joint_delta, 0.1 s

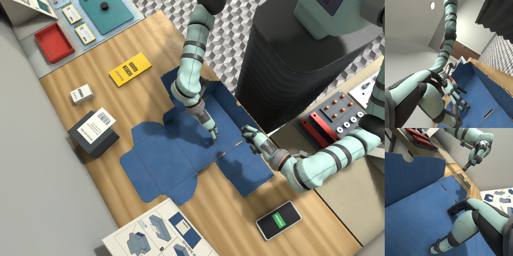R joints 62 2 -56 44 101 -66 -42, 472 118 13, 0 2 -100, -11 99 1, 75, tips 12 -5 104, 18 81 106, 3 84 104. L joints 5 31 6 100 125 -90 -55, 401 233 98, 29 -50 -81, -12 82 -55, 30, tips 12 -10 91, 13 -69 91, 5 -36 63. Torso joints 310. Base. Camera 616 355 841, -11 -30 -95, -88 48 -5

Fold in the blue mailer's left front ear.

R498488498472497504483498t500503500i500502500m500498501 L416495524547579466481499t500500499i500500500m500500500 T498 B500500500
